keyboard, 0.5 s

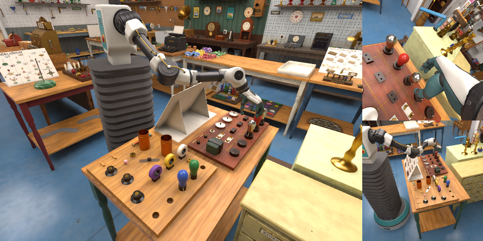R 360 455 835, 0 100 -2, 97 0 -23, 56, tips 15 11 124, 23 82 125, 6 82 125, -10 40 66, -21 39 59. Base. Camera 597, 1 51 86, 100 -1 0

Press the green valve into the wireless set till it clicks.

> a2 r1 s3 B -84 -19 -9.1
